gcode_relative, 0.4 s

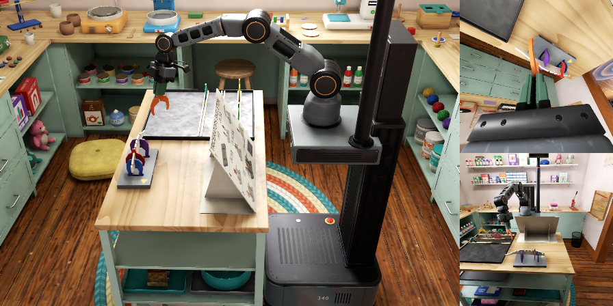R 672 -27 1035, 21 20 -96, -69 73 0, 5. Base. Camera 362 1639 1879, 2 -83 -56, -100 -2 -1

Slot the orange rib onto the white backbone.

G91 G1 X44.7 Y57.7 Z-7.2 A-0.4 B0.1 C-16.4 S2.3
